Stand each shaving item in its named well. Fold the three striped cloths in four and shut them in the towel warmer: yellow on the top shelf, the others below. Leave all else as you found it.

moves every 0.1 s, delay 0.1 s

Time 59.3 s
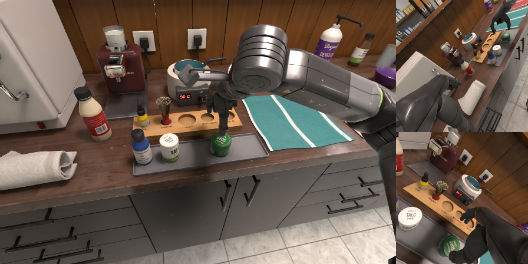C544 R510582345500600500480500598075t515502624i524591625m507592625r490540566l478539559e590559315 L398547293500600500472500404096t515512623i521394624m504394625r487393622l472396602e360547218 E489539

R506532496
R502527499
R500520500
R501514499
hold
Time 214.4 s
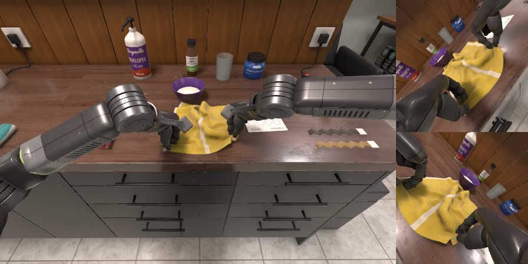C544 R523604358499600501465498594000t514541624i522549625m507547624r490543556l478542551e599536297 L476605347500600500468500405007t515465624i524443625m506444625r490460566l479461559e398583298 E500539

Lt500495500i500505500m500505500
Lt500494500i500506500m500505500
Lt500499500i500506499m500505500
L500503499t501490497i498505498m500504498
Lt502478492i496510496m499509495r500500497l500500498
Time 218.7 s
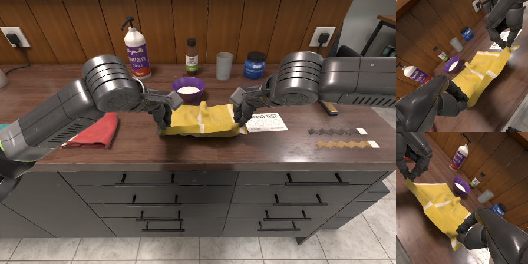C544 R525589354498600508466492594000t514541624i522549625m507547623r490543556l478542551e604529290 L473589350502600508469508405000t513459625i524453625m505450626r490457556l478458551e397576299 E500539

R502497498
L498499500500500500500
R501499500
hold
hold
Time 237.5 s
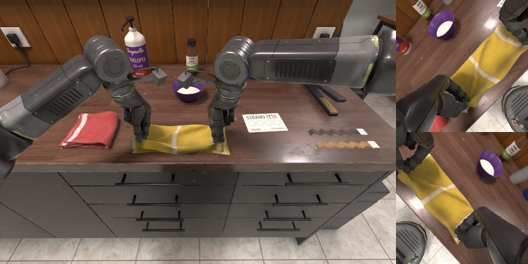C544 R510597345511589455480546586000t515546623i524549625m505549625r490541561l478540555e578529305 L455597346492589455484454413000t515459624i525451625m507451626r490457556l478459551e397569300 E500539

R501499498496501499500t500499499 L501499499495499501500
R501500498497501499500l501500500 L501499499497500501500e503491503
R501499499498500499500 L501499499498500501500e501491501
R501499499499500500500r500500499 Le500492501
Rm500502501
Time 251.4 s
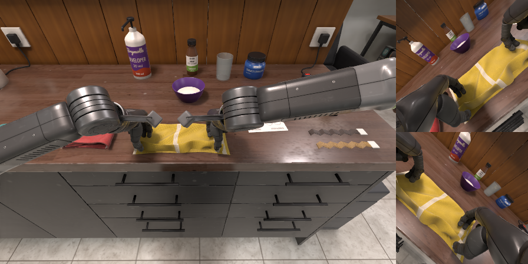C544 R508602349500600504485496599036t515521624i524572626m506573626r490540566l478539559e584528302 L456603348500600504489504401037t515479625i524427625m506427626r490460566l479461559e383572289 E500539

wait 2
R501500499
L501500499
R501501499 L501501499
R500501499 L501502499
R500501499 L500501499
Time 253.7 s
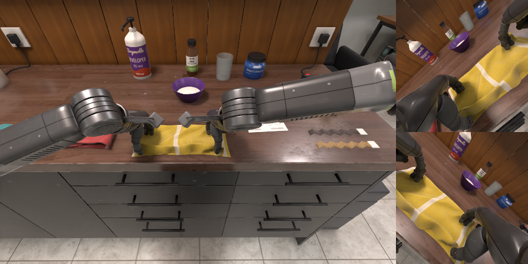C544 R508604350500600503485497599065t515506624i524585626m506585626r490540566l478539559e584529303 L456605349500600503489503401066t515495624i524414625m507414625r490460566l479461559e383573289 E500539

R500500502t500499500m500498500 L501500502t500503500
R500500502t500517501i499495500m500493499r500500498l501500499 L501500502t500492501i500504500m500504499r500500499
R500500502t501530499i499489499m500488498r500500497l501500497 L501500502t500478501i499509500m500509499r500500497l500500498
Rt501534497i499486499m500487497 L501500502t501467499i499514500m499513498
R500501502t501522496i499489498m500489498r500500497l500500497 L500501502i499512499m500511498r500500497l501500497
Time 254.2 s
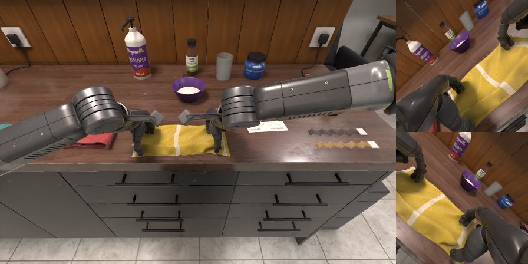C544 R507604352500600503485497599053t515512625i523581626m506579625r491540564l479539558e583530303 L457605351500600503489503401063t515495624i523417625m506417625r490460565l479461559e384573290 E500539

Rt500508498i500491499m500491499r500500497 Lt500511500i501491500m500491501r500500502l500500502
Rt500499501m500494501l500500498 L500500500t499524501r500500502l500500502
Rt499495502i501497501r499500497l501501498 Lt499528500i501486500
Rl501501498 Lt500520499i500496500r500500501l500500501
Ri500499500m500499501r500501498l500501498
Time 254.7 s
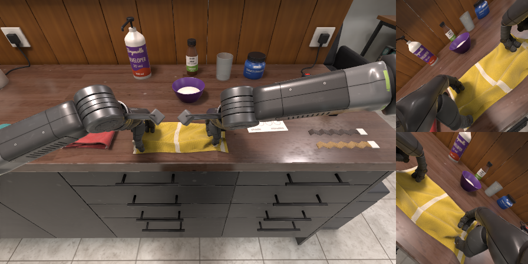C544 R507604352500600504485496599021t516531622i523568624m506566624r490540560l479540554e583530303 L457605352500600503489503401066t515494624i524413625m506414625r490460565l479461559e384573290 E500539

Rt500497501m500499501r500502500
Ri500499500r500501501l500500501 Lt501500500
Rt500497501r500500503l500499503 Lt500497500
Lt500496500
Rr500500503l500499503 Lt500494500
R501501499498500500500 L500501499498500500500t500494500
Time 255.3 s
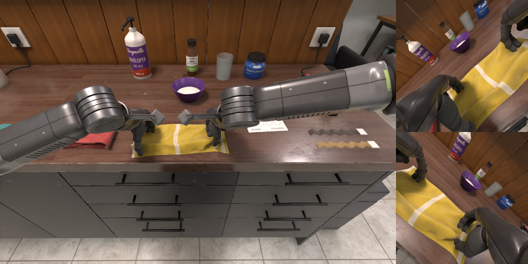C544 R507604352500600504485496599023t515528624i524566625m506565625r490541561l478540555e583530303 L457605352500600503489503401075t515502624i524412626m506413625r490460566l479461560e384573290 E500539

R501502500496500499500r500500502 L500501500497500500500t500494500
R500501500496500499500l501500501 L501501500497500501500t500494501
R500501499 Lt500497501
Rt499498500r500499501
Rl500500501 L500501499i500501500m500499501
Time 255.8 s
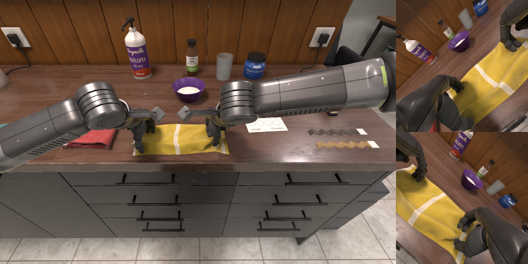C544 R507604353501600499485501599023t516527624i524566625m506565625r490541563l479539557e582530304 L457605352500600500489500401066t515494624i524412625m506413625r490460566l479461560e385573291 E500539

R501502498
hold
Rt500499501 L500502499
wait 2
R500502499 Lm500498501
hold
Rt500497501i500502501m500502501 L500502500500500500500t500506500i500494500m500491500
Rt500489501i500511502m500511502r500500501l500500501 L501502501501500500500t500511500i500486500m500484500
Rt500480501i500520501m500521501 L501502502t500511500i500485499m500482499
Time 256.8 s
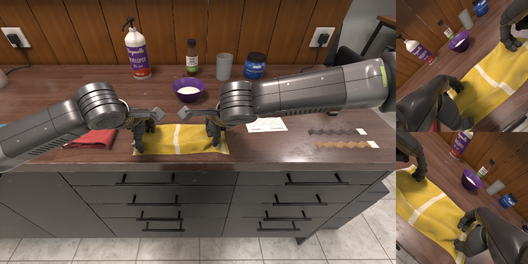C544 R507604353501600499485501599024t515527624i523566625m506565625r490540564l479539558e582530304 L457605352500600501489501401068t515495625i524411626m506412625r490460566l479461560e385573291 E500539

Rt500479500i500521500m500523500r500500502 L501502502t500509499i500494499m500487499
Rt500482499i500519499m500520499 L501501502t500507499i500501500
R501503500t500486498i500513498m500514499 L501501502t500496501i500503501m500503501
Rt500490498i501510498m500510499 Lt501485502i500507502m500511501r500500498l500500498
R501502500 L500501501501500499500t501473502i499512502m500516501r500500497l501500497
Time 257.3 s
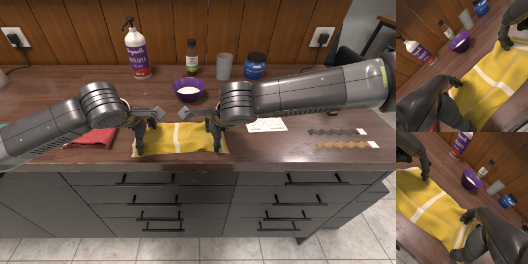C544 R507605353501600500485500599072t515503624i523591625m506590625r490540566l479539559e582530304 L457605353500600501489501401094t514507624i524400625m506395625r490460566l479461560e386573291 E500539

R500501500t500502500i500499500 Lt501470500i499513502m500516500r500500497
R500501501t500505501i500495501m500501501 Lt501480499m500509500r500500497l501499497
Rt500505501i500494501m500500501 Lt501493499i500502499m500502500r500500497
R500501501i500496501m500499502 Lt501492497i500512497m500512499r500500497l500500498
Ri500497501m500499502 Lt501496498i501510498m500510499r500500497l500500498
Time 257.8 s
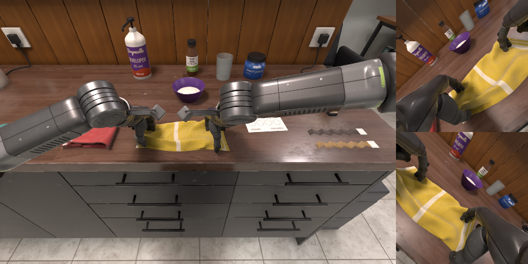C544 R507605354501600500485500599075t515502624i524592625m506594624r490540566l479539559e582530304 L457605354501600502489502401051t515479625i523414628m506412626r490460561l479460555e386573291 E500539

Rm500499502 Lt501499499i501506499m500507499l500500498
Ri500498500m500499501 Lt500501500i500504500m500504500r500499498l500499498
Ri500499500 Lm500502500r499498500l500499500
Lt500502500l500500501
Ri500501500m501499501 Lm500501500r500500502l500500502
Lr500500503l500501502
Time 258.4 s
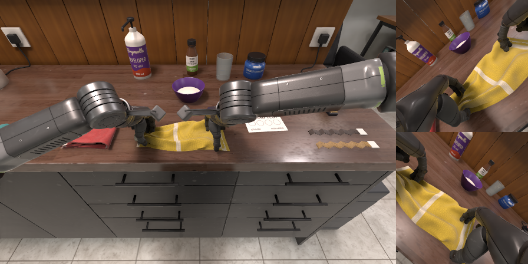C544 R507604354501600500485500599071t515504624i524589626m506591625r490540566l479539559e582530304 L457605354501600502489502401037t515476623i523424626m506424625r490458559l478460554e385573291 E500539

Rm500498501 Ll501501503
Lr500500503
Lt500502501
Ll500500501
Rm500498500 Lt499511501i498491500m498492501
Lt497520501i498488500m498488502
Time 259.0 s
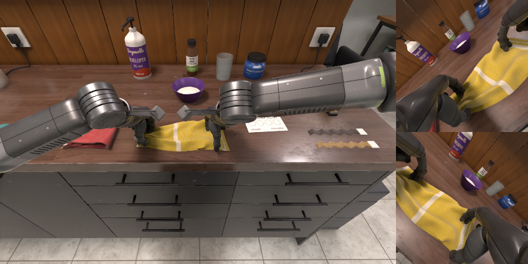C544 R507604354501600501485500599071t515504624i524589626m506591626r490540566l479539559e582530304 L457605354501600502489502401037t515477624i523425626m506424625r490459563l479461557e385573291 E500539

Rm500497500 Lt497519501i498488500m498488502
Lt498515501i499491500m499488501
Lt498512500i500494500m500490500
Lt499509499i500495500m500490499
Li500495500m500493499
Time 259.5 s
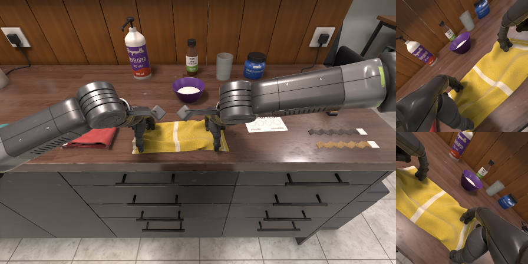C544 R507604354501600500485500599071t515504624i524589626m506590625r490540566l479539559e582530304 L457605354501600502489502401078t511501625i521408626m504407626r490459563l479461557e385573291 E500539

Li500496500
Li500496500
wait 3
R501495498 L501494499
R502488498m501498501 L501487499
R502482499499500501500 L501482499500500501500
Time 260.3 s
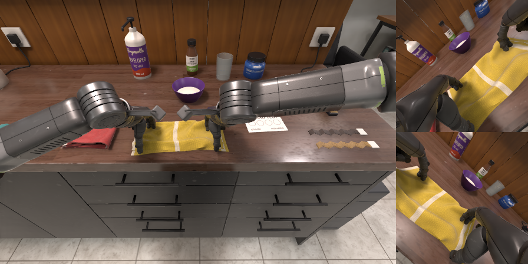C544 R507604354501600500485500599071t515504624i524589626m506589625r490540566l479539559e582530304 L457604354501600502489502401087t511504624i521402626m504402625r490459563l479461557e386573291 E500539

R502482499m500501500 L501481498
R502488499 L501487498
hold
L500499500
Rt500502501m500499500 L500499499t504500500i503499500m502501500r500501503l500500502
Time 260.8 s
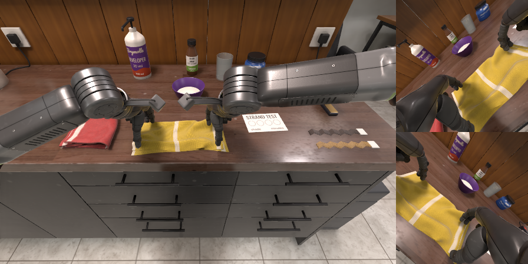C544 R508598353500600499485501599071t515504624i524589626m507589626r490540566l479539559e584528302 L457598353500600502489502401087t511504624i521402626m504402625r490459563l479461557e386570292 E500539

R503497498501500500500t500508501i500494500m500493500 L502497499500502500500t504494500i503505500m502506500
R508494496502499500500t500512500i500489500m500488500 L505495499501505500500t503488500i502510500m502512500
R514490494503499501500i500489500m500488500 L508493500501508500500t501488500i500510499m501512500
R518487494504499501500t500508500i500489500 L510491501501511500500t500488500i500509499m500512500
R521484493505498501500t500503500i500495500m500494500 L511489502501514499500t500488500i500511500m500512500
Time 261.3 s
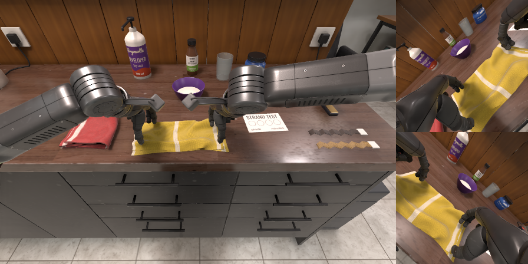C544 R511596352500600501484499599050t515514625i524580626m506578626r490540566l479539559e587527300 L459597354500600502483502402067t515494624i524411626m506413625r490460566l478461559e387570292 E500539

R523483492505498501500t500503500i500495500 L512489502501516499500t500489500i500513500m500512500
R524483491505498501500t500504500 L513489501501516499500t500491500i500511500m500505500
R524483491505498501500t500501499m500498499e524496479 L513488501501516499500t500498500i500505500m500504500
R524483492506498501500t500509498i500495499m500495498r500500498l500500499 L514488502501516499500t500498500i500503500
R524482491506498501500t500502500i500500499m500500499r499500500l501500500 L514490502501516500500t500497499i500502500m500504499r500500499
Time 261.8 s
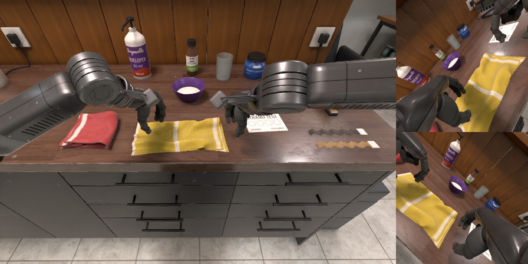C544 R522588349498599510481490598037t515520625i524572626m506572626r490540566l479539559e600526291 L465592355502600503457504410038t515480624i524427625m506426625r490460566l478461559e388568294 E500539

R525483490506498501500i500501500m500502501 L516494502501516500500t500501500i500501500m500501500r500499500
R524484490505498501500r500500501l500500501 L518497501500516500500t500499500r500499500
R525486488505499501500 L519500501500516500500r500500501
R524488486505499501500 L519501500500516501500t500499500r500501500
R525489485505499501500 L519501500500516501500
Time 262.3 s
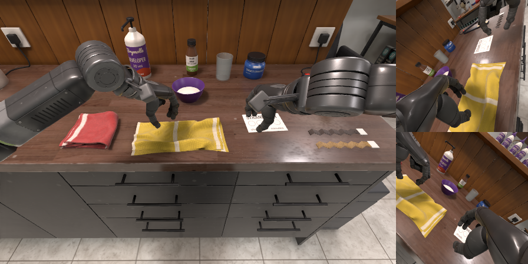C544 R534580345495598520478479595035t515522624i524572625m506572626r490540566l479539560e613528278 L473589356503600503434504425035t515479624i524428625m506428625r490459566l478461559e392568298 E500539

R524490484505499501500e524512468 L519500500499516501500
R524490484505499501500e521514468 L519500501499516500500
R524491483504499501500e520517467 L519501501500516500500
R524491483504499501500e519520466 L519501501500516501500
R524491483505499501500 L519501501500516501500
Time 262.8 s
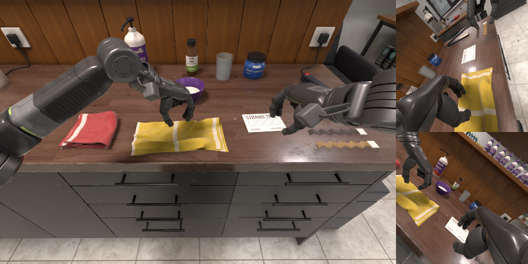C544 R546575338493596529477470593035t515522624i524572625m506572626r490540566l479539560e625535262 L483590357502600502415503447035t515478624i524428625m506428625r490460566l478461559e400569303 E500539

R524491484505499501500 L518500501500516501500
R524491484504499501500 L518500501500516500500
R524491484504499501500 L519500501500516500500
R524491483505499501500 L519500500499516501500
R521491485504499501500 L516500500499514501500
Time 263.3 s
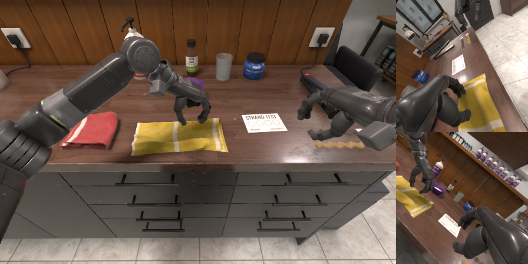C544 R559572330490593536476462590035t515522624i524572625m506572626r490540566l479539560e632549244 L493591358501600501404501474035t515478624i524428625m506428625r490460566l478461559e411569308 E500539

R518492487503499501500 L513500500500512500500
R513494490503499500500 L509500500500509500500
R508495493 L507500500500507500500
R504497496501500500500 L504499500500504500500
R501498498
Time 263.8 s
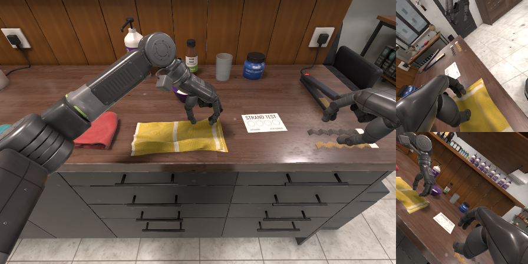C544 R568568325488590542475457587035t515522624i524572625m506572626r490540566l479539560e633560232 L499592359500600500400500493035t515478624i524428625m506428625r490460566l478461559e420568311 E500539

hold
hold
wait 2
L498499499
R498499499 L497499499
hold
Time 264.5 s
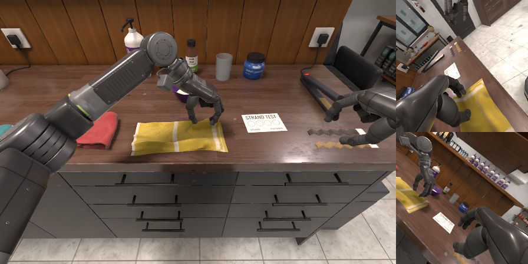C544 R568568325488590542476457587035t515522624i524572625m506572626r490540566l479539560e633561231 L500592359500600500400500494035t515478624i524428625m506428625r490460566l478461559e421568311 E500539

hold
hold
L505505500
L510511501
L512516501e508504502
L509516502
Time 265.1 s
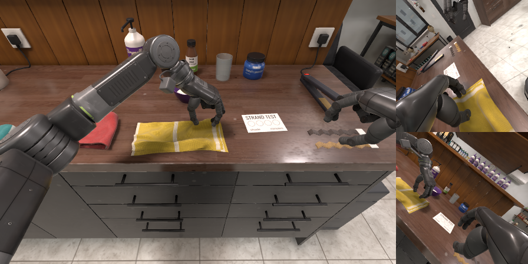C544 R568568325488590542475457587035t515522624i524572625m506572626r490540566l479539560e633561231 L501594359500600499400500494035t515478624i524428625m506428625r490460566l478461559e423569312 E500539

L505518501501500499500
L501517499
L498512499
L499504499
hold
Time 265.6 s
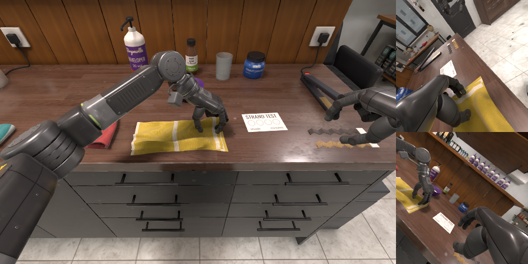C544 R568568324488590542476456587035t515522624i524572625m506572626r490540566l479539560e633561231 L504602360501600500400501494035t515478624i524428625m506428625r490460566l478461559e423572311 E500539

hold
hold
L499499499
L498501499
L499502499
L499503499
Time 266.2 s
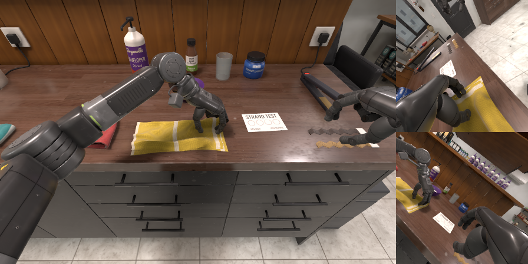C544 R568568325488590542476457587035t515522624i524572625m506572626r490540566l479539560e633561231 L504603360501600500400501494035t515478624i524428625m506428625r490460566l478461559e423572311 E500539

L499503499
L499503499
L499502499
L499502499
L499503499
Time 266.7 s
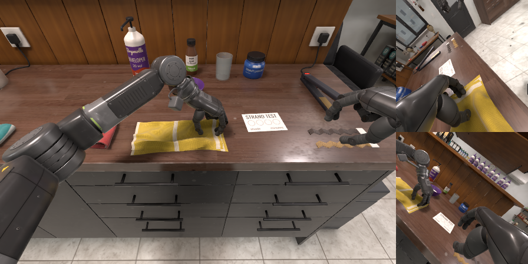C544 R568568325488590542476457587035t515522624i524572625m506572626r490540566l479539560e633561231 L504604360501600500400501494035t515478624i524428625m506428625r490460566l478461559e423573311 E500539

Lm500499500
L499503499
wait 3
Lt500495500i500504500m500504500
hold
Li500504500m500504500
Lt500496500i500504500m500504500
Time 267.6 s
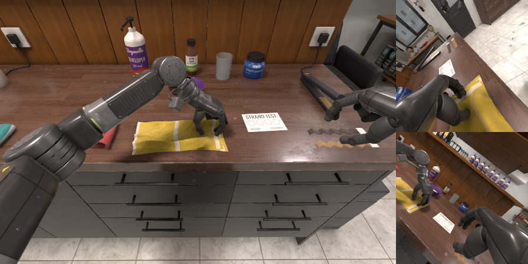C544 R568568325488590542476456587035t515522624i524572625m506572626r490540566l479539560e633561231 L504604360501600501400501494029t515475624i523431625m506432625r490460566l478461559e423574311 E500539

Lt500496500i500504500m500504500
Lt501496500i500504500m500504500
Lt501495500i500504500m500504500
Li500504500m500504500
Lt500495500i500504500m500504500
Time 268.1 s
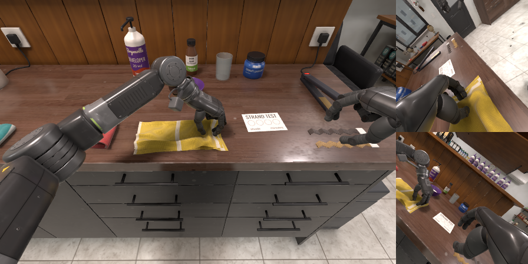C544 R568568325488590542476456587035t515522624i524572625m506572626r490540566l479539560e633561231 L504604360501600501400501494018t515471624i523437625m506437625r490460566l478461559e423574311 E500539

Lt500495500i500504500m500504500
Lt500495500i500504500m500504500
Lt500494500i500505500m500505500
Lt500494500i500505500m500505500
Lt500493499i500505500m500505500
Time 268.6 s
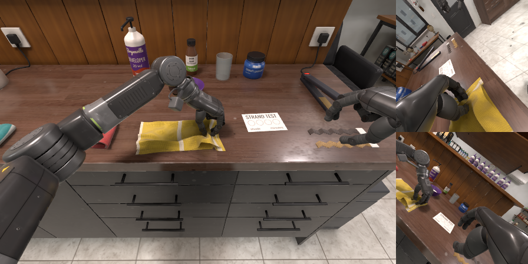C544 R568568325488590542475456587035t515522624i524572625m506572626r490540566l479539560e633561231 L504604360501600501400501494009t515467625i524443625m506442626r490460566l478461559e423573311 E500539

Lt500498499i500505500
Li500506500m500501499
Li500506499
L498503500t500494499i500503499m500502499
Lt501484495i498505497m499507497r500499499l500500499
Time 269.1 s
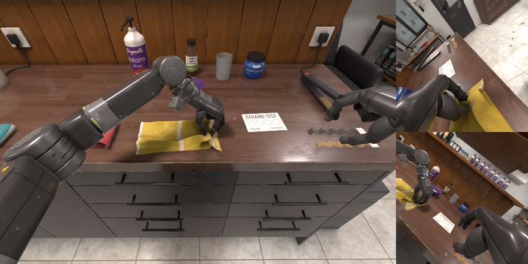C544 R568568325488590542476456587035t515522624i524572625m506572626r490540566l479539560e633561231 L504604360501600501400501494006t515467625i524450626m507443625r490460566l478461559e423573311 E500539

Lt503474491i497509496m499512495r500500497l501500497
Lt503469486i496512494m499515493
Lm499514493r500500497l501499497
L498503499i496513494r500500497
Li497514494r500500497l500500498
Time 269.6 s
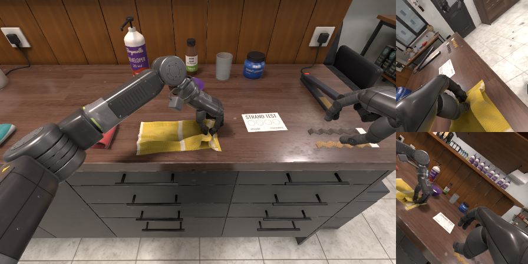C544 R568568325488590542476456587035t515522624i524572625m506572626r490540566l479539560e633561231 L504604360501600500400501494000t516463624i523449625m508448624r490460562l479460556e424573311 E500539

Lm497510495r500500497l500500498
Lt503471487r500500497l500500498
Lm498511495l500499498
Lr500499498l500499498
hold
Ll500499499
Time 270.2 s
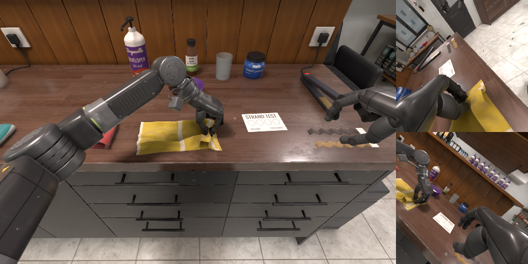C544 R568568325488590542476456587035t515522624i524572625m506572626r490540566l479539560e633561231 L504604360501600500400501494000t516463624i524449625m505449624r490460558l479459552e423574311 E500539

Lr499499499
hold
Lr500499499
Lr500498499
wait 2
L497499500500499500500
L496495500500499499500
L495488500500499497500
L495482499500500496500
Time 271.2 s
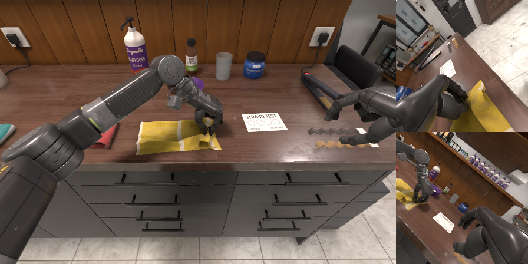C544 R568568325488590542476457587035t515522624i524572625m506572626r490540566l479539560e633561231 L504603360502600500400502493000t516463624i524449625m505449624r490457556l478458551e423573311 E500539

L492480498500500494500
L489482498500500493500
L487485498500500492500
L487486499501500491500
L487487499501500491500
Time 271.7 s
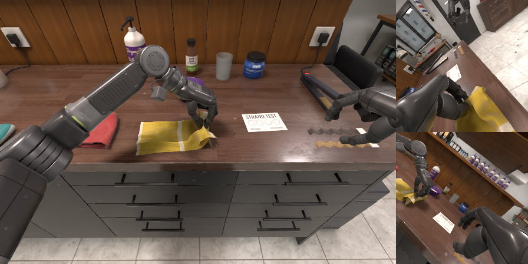C544 R568568325488590542475456587035t515522624i524572625m506572626r490540566l479539560e633561231 L500595359513599501401513493000t516463624i524449625m505449624r490457556l478458551e417573309 E500539

L487487498501500491500
L487487498500500491500
L487487498500500492500
L489489498500500493500
L491491498501500494500
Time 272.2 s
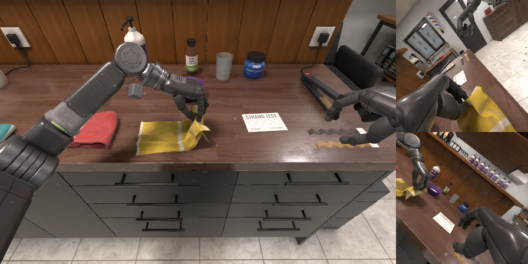C544 R568568325488590542475456587035t515522624i524572625m506572626r490540566l479539560e633561231 L494589359528596502404528493000t516463624i524449626m505449624r490457556l478458551e410577306 E500539

L493493499501500495500
L495495499500500497500
L497497499
hold
hold
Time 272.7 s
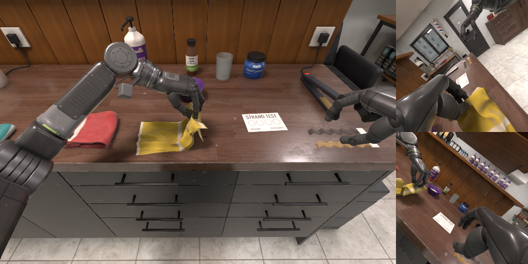C544 R568568325488590542476456587035t515522624i524572625m506572626r490540566l479539560e633561231 L492586359534594502406534493000t516463624i524449626m505449624r490457556l478458551e408578305 E500539

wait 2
L496498499500500498500
L493497499500500496500
L489497498501500495500
L486496498501500494500
L484495498501500493500e487504491
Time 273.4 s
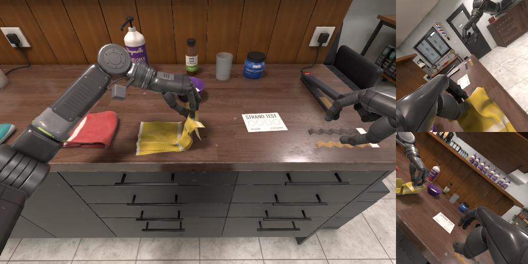C544 R568568325488590542476457587035t515522624i524572625m506572626r490540566l479539560e633561231 L489585359538592503408539494000t516463624i524449626m505449624r490457556l478458551e406580303 E500539

L483495498500500493500e487505491
L482494498500500492500
L483496498500500492500
L483496498501500492500
L483500498501500492500
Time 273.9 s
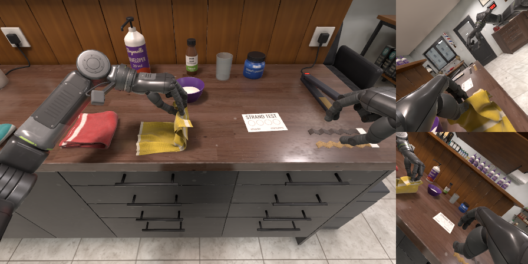C544 R568568325488590542475456587035t515522624i524572625m506572626r490540566l479539560e633561231 L482583358550586503414550494000t516463624i524449626m505449624r490457556l478458551e400584299 E500539

L483502498501500492500
L485504498500500492500
L485505498500500492500
L484506499500500492500
L485506498501501492500
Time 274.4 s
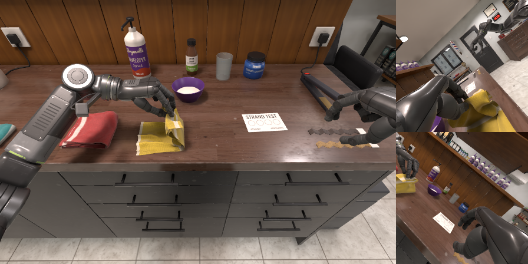C544 R568568325488590542476456587035t515522624i524572625m506572626r490540566l479539560e633561231 L475585358562578505422562494000t516463624i524449626m505449624r490457556l478458551e396590293 E500539

L485506498501501492500
L485508498500500492500
L484509499500500492500
L484513499500500493500
L484515498501500493500e497510490
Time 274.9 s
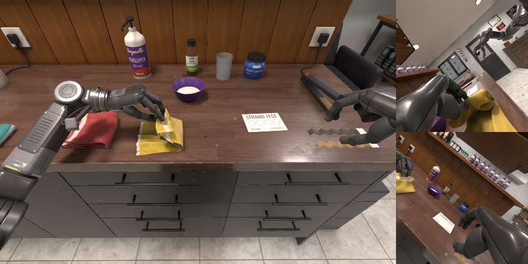C544 R568568325488590542475456587035t515522624i524572625m506572626r490540566l479539560e633561231 L467588357572569505431573495000t516463624i524449626m505449624r490457556l478458551e395596288 E500539

L487515498501500494500
L489513499500500495500
L492509499
L494506499500500498500
hold
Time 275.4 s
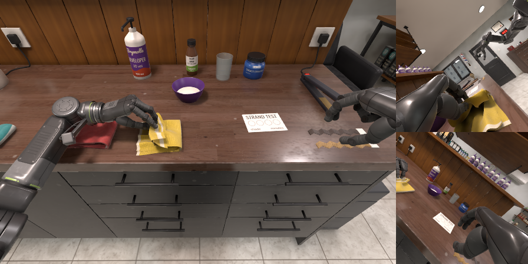C544 R568568325488590542475457587035t515522624i524572625m506572626r490540566l479539560e633561231 L462595357578563505437578495000t516463624i524449626m505449624r490457556l478458551e394601284 E500539

hold
hold
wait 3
L502499500
L504500500500501500500
L506500500
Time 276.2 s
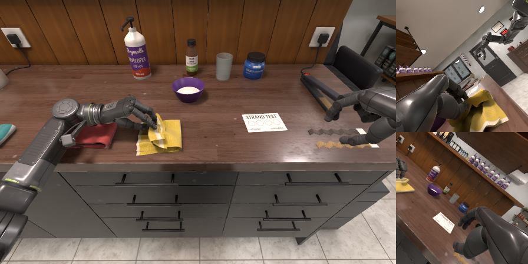C544 R568568325488590542475456587035t515522624i524572625m506572626r490540566l479539560e633561231 L462596357578562506438578496000t516463624i524449626m505449624r490457556l478458551e394601284 E500539

L506500500
hold
hold
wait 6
Lt501481492i498507497m501503497r500501502l501501501
Lt499500498i500492499m502490500r500501504l500501503
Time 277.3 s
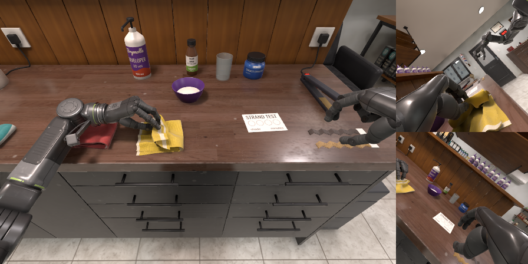C544 R568568325488590542475456587035t515522624i524572625m506572626r490540566l479539560e633561231 L464596357578562505438578496000t516463624i524449626m505449624r490457556l478458551e395602285 E500539

Lt499513500i500483501m501482501r500502507l500502504
Lt498517501i500481500m501482501r500501505
Lm500488501l500501502
Lt500506500i500495499m500496500r500500502l500500502
Lt500501500r500500502
